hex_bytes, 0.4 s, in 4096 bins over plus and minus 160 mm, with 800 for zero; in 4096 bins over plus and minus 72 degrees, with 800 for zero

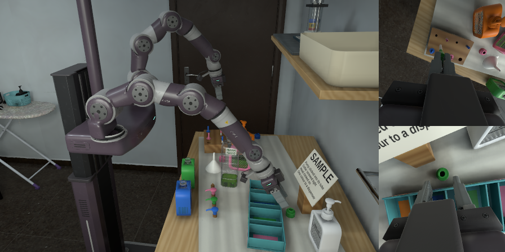R 320 664 850, 53 84 -11, -21 0 -98, 44. L 146 467 1461, 17 98 6, 10 5 -99, 7. Base. Camera 742, -1 40 92, 100 3 0

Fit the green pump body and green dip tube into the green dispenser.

7FF8047FE80080080087E62AC0869B7CE804A93FFF800800800
